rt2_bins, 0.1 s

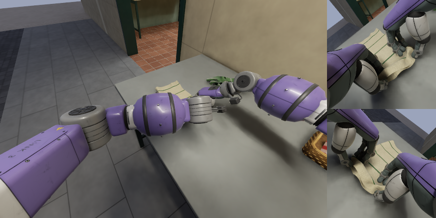R 575 -176 15, -4 10 -99, 62 78 5, 21, tips 16 30 124, 21 66 125, 4 66 125, -12 65 122. L 526 -103 14, 8 -9 -99, -97 -25 -5, 14, tips 16 -35 122, 21 -63 124, 4 -66 124, -12 -65 122. Base. Head 0 49. Camera 178 0 462, 66 0 -75, 0 -100 0

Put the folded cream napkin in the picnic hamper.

0 128 128 128 128 128 128 228 128 133 126 128 125 127 128 126 127 128 127 128 129 128 128 128 128 128 244 128 126 128 128 129 128 128 129 128 128 129 128 128 128 128 128 128
